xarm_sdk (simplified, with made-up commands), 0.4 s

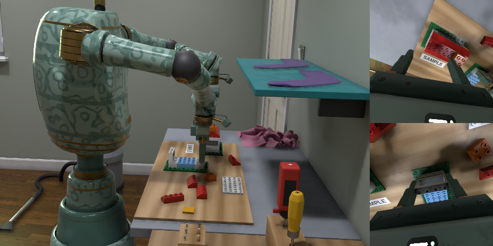R 417 -3 58, 0 0 -100, -2 -100 0, 63. L 439 271 159, 0 1 -100, 24 -97 -1, 78. Base. Camera 433 -1426 551, -6 97 -25, 100 6 2
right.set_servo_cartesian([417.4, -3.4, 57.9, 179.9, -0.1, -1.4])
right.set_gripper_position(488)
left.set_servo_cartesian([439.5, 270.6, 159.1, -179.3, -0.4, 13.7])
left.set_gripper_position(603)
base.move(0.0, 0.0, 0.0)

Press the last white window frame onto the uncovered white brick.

right.set_servo_cartesian([415.7, -3.2, 52.3, 179.9, -0.1, -1.4])
right.set_gripper_position(410)
left.set_servo_cartesian([439.6, 270.6, 159.1, -179.3, -0.4, 13.7])
